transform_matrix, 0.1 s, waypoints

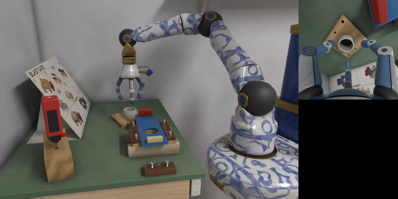R 339 -412 946, 0 2 -100, 95 30 1, 74, tips 0 -45 146, 39 22 147, -39 22 146. Base. Camera 639 493 1248, -37 -87 -31, -92 40 -1
matrix: -0.302 0.953 0.001 0.339 0.953 0.302 0.019 -0.412 0.018 0.006 -1.000 0.946; gripper: 0.074; thumb: 0.000 -0.045 0.146; index: 0.039 0.022 0.147; middle: -0.039 0.022 0.146
base: 0.000 0.000 0.000

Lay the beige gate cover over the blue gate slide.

matrix: -0.213 0.977 0.002 0.340 0.977 0.213 0.011 -0.419 0.010 0.004 -1.000 0.936; index: 0.039 0.023 0.147; middle: -0.039 0.023 0.146
base: 0.000 0.000 0.001
